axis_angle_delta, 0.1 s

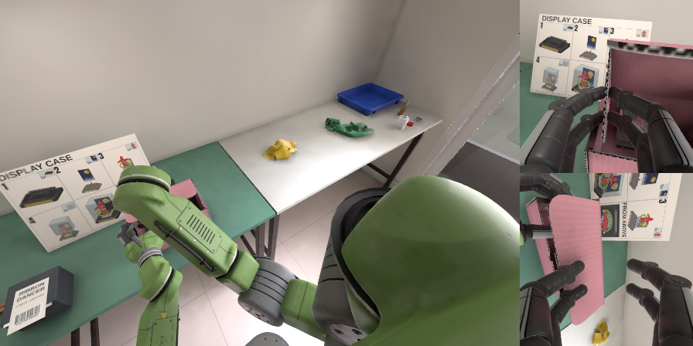R 580 -40 277, 72 -6 -69, 69 -5 72, 54, tips 18 -35 146, 18 35 147, -18 35 146, -18 -35 146. L 611 60 146, 98 7 -18, 8 -100 4, 0, tips 19 8 146, 18 -6 146, -18 -7 146, -18 8 146. Base. Head -37 45. Camera 97 -48 725, 57 -42 -71, -60 -80 0

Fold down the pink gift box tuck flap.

right position: 0.1 -0.1 -0.8; rotation: 0.59 -0.32 0.74 0.3; gripper: 5.4; thumb: 0.0 0.1 0.0; index: 0.0 0.0 0.0; middle: 0.0 0.0 0.0; ring: 0.0 0.0 0.0
left position: 0.0 0.0 0.0; rotation: -0.89 -0.18 0.43 0.1; gripper: 0.0; thumb: 0.0 0.2 0.0; index: 0.0 -0.1 0.0; middle: 0.0 -0.1 0.0; ring: 0.0 0.2 0.0
base: 0.0 0.0 0.0
head: 0.2 0.0
